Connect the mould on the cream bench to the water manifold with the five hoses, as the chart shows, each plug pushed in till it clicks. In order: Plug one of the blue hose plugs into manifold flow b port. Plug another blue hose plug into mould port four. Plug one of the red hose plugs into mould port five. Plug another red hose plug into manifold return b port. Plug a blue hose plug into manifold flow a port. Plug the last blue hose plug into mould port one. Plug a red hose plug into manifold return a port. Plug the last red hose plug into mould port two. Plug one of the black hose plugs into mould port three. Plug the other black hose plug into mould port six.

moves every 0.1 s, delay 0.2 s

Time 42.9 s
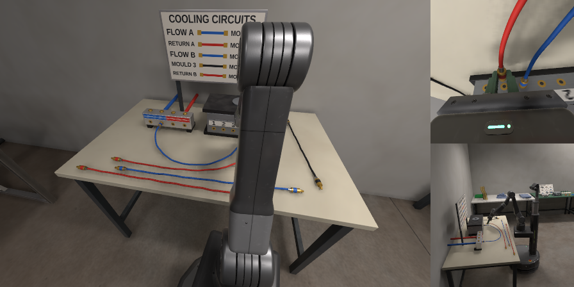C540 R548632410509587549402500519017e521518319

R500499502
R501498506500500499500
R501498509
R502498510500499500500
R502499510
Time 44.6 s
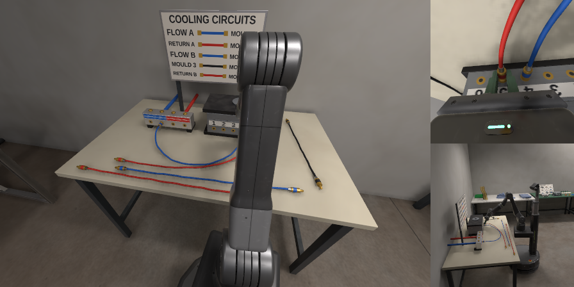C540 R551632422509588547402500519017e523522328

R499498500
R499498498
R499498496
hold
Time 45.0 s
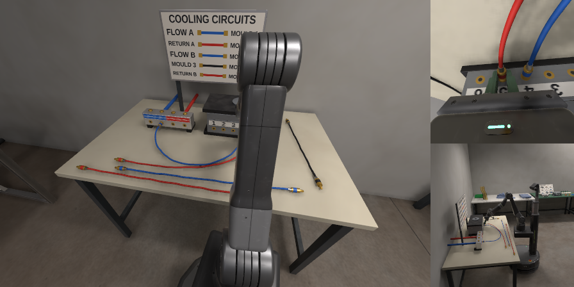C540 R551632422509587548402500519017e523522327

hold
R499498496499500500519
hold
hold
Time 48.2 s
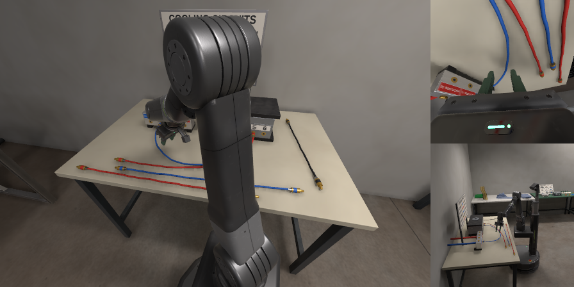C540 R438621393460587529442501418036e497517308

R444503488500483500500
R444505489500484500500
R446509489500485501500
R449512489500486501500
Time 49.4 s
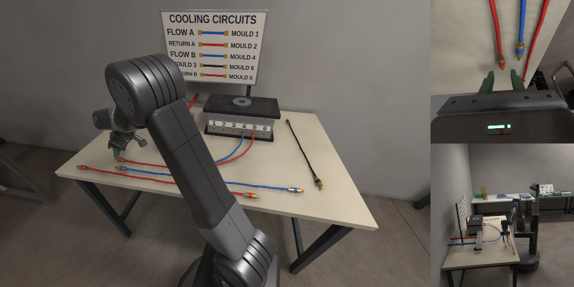C540 R391630384452587511479501402036e471529317

hold
R501499499500499500500
R499504500
R495514501
R492521501499500500500
R492522500
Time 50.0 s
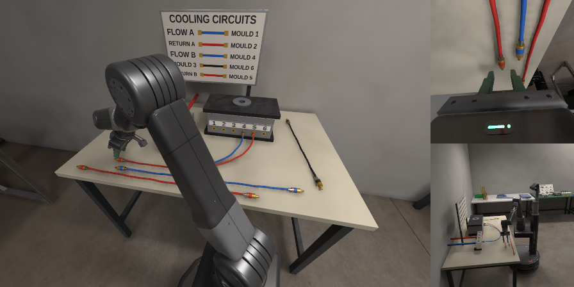C540 R390631384451587511480500402036e470530319

R495520500
R497515500
R499509500
hold
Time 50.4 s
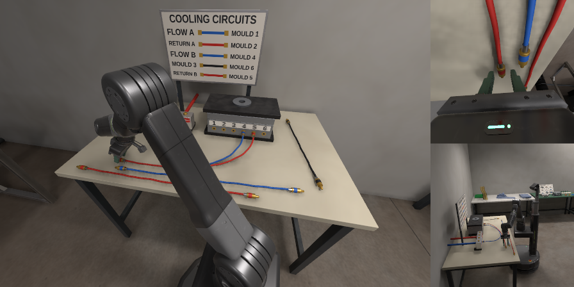C540 R387641384452587510480500402036e465535322

hold
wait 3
R502499500
hold
hold
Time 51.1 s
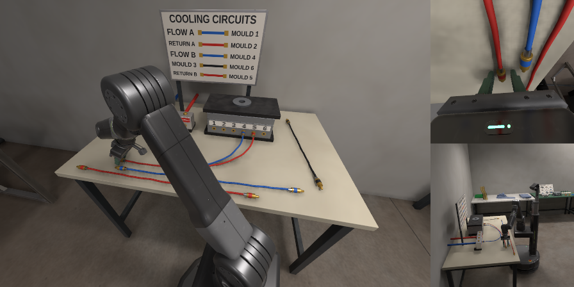C540 R387642384451587510480500402036e465535322

hold
R501499500500500501464
hold
hold
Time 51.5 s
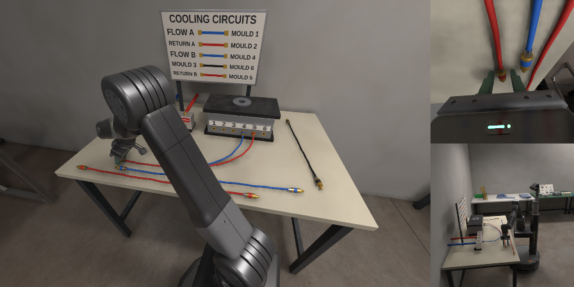C540 R387642385451587510480499402036e465535322

R500500499
hold
hold
R502493500
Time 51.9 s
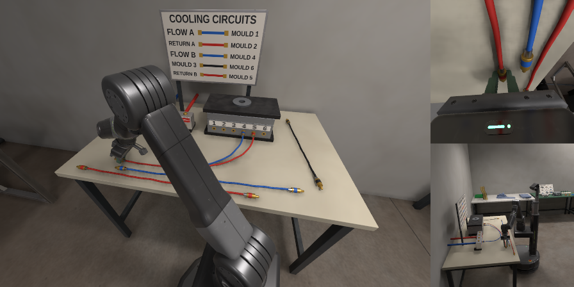C540 R387642385451586510479499402018e465535322

R504482502500502500500
R509472505500506500500
R516468509500512500500
R521470513500517500500
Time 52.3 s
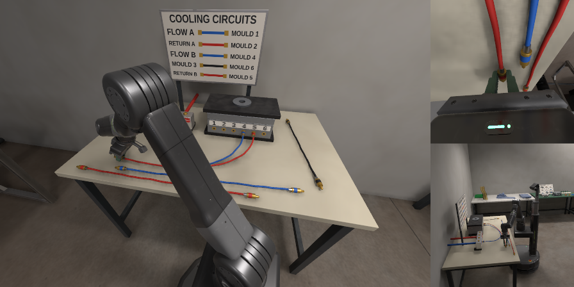C540 R389636386451587512476499403018e468532320

R524475515500519499500
R526482516500519499500
R528487517501519500500
R530492518501520500500
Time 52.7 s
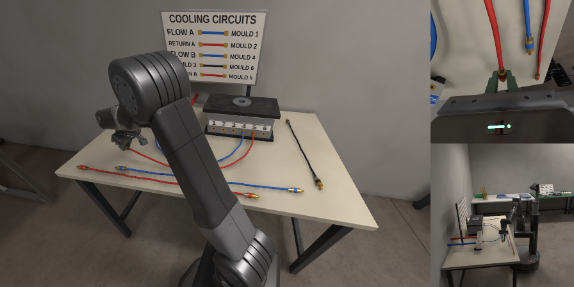C540 R399625392457587524451499413018e475527316

R531495518500520500500
R531498518500519500500
R531499518500519500500
R532499518500520499500
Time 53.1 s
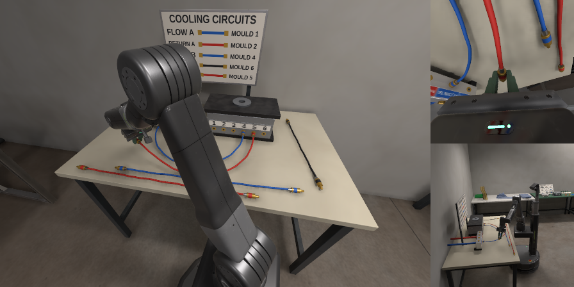C540 R411623400465587535428499430018e479524315

R532500517500520499500
R532499518500519500500
R532499517500519500500
R533499517500519500500
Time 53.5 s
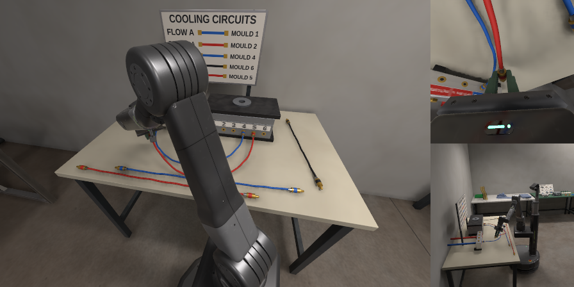C540 R425623408477587543411499454018e482524317

R532500517501519499500
R532500517501520499500
R532500516500520500500
R532501517500519500500
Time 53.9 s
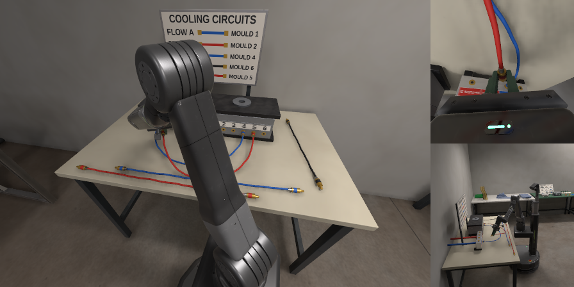C540 R438623415491587549402500481018e484524319

R530504518500519500500
R525510518500517500500
R519515518500514500500
R513516516500510500500
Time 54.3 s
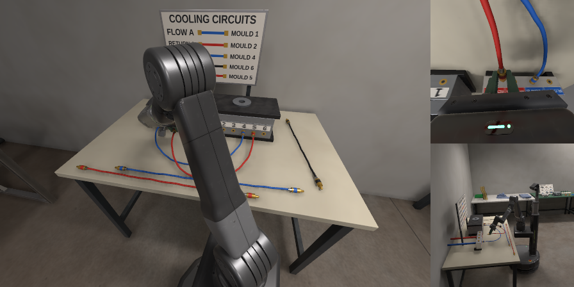C540 R451626423504587549400500508018e484526325

R507514511500505500500
R503509506
R501503502501501500500
hold
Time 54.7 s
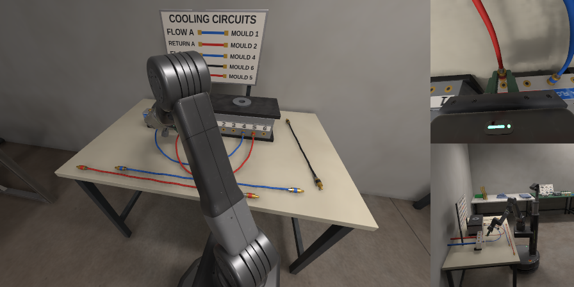C540 R454632428509587548402500518018e482530331

R500499498500500500500
hold
R501499499
R501499501
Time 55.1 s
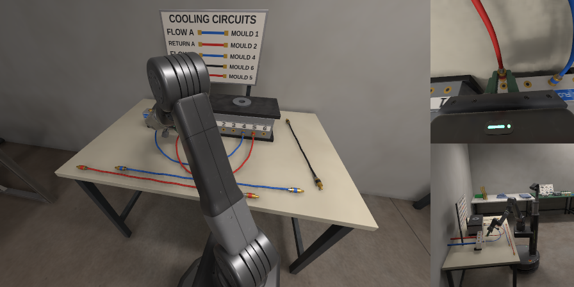C540 R454632428509587549402500518018e482531331

R502498503
R502498505500501500500
R502498507
R502499509
R503499510
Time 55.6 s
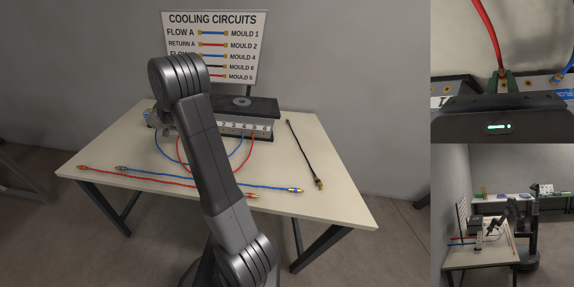C540 R455632430509587548402500519018e482531332

R502498509
R502498508
R503499507
R503499508
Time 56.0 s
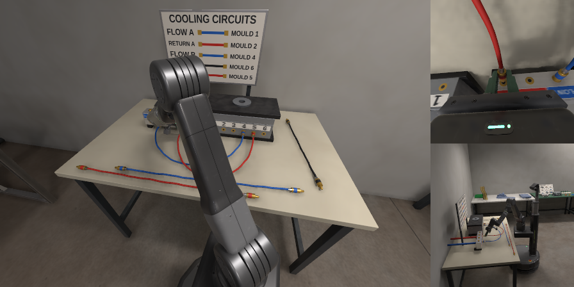C540 R455632435509587548402500519018e482533335

R502499508
R502499509
R503499510
R503500511
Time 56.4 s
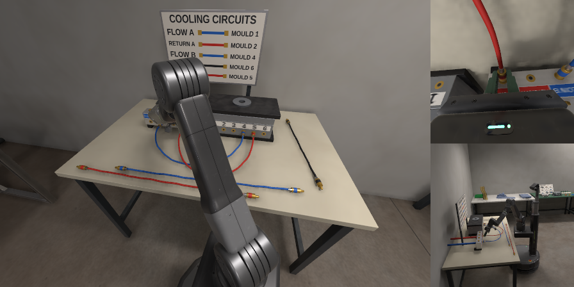C540 R456632438509587548402500519018e482535337

R503500511
hold
R502499505
R501499503
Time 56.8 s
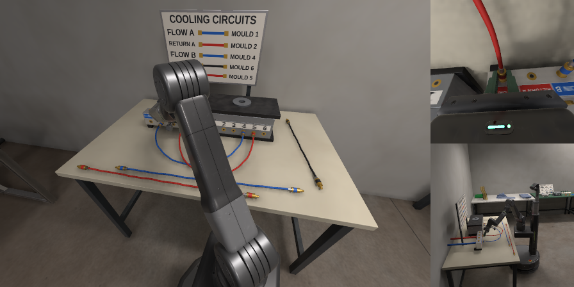C540 R456632440509588547402500519018e481535339

R501499500
R501499499
R501499498
hold
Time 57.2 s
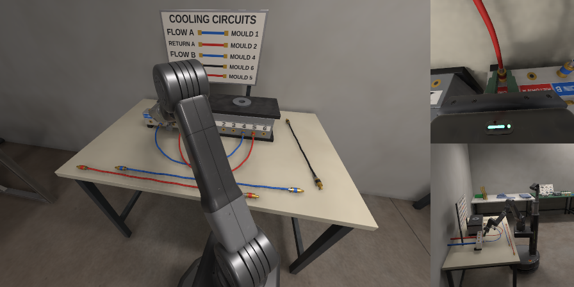C540 R456632439509587548402500519018e482535338

hold
R501499498500500500518
hold
hold
hold
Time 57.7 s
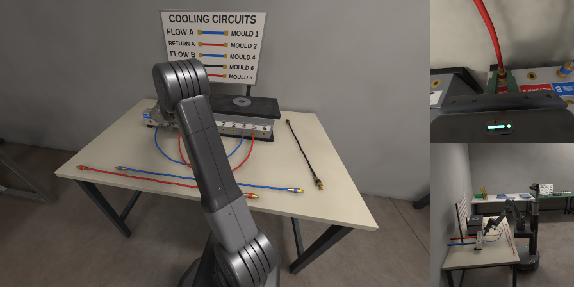C540 R456632439509587548402500519018e482535337

hold
hold
R500494496
R498485490500499500500
R496476484500495500500
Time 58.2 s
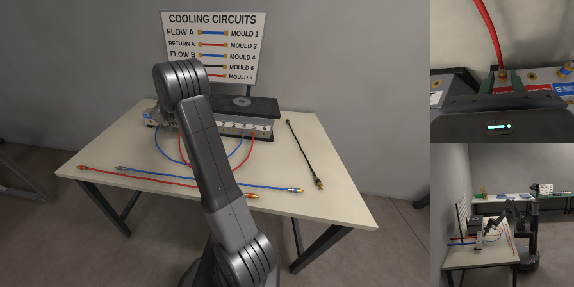C540 R456632439509587548402500519036e482534337

R493471479500489500500
R490473476500484500500
R485480475500482500500
R481488475500481500500
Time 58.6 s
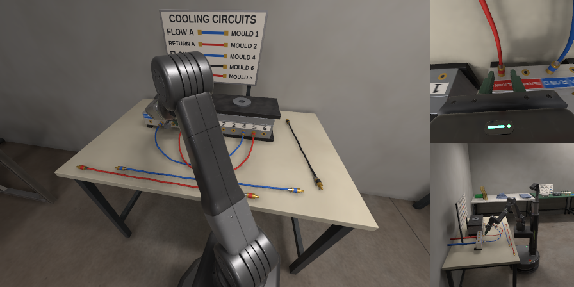C540 R454622432504587549400500508036e486527327

R478494475500481500500
R478499474500482500500
R477501474500482500500
R477502475500482500500
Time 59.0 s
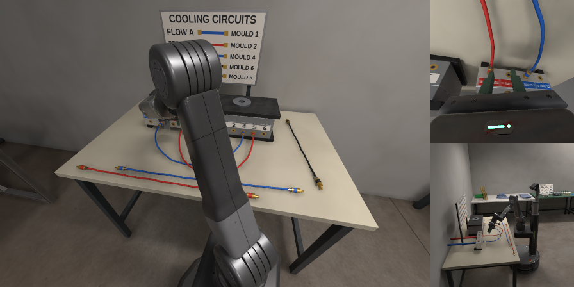C540 R445618422490587549402500480036e487523320

R476501475500481500500
R477502474500481500500
R477501474500481501500
R477501474499482501500
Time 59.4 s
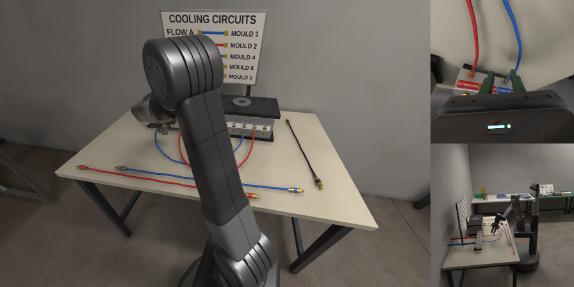C540 R435619411478587544411501454036e488521315

R477502474499482500500
R477502474500482500500
R477502474500481500500
R478502474500481500500
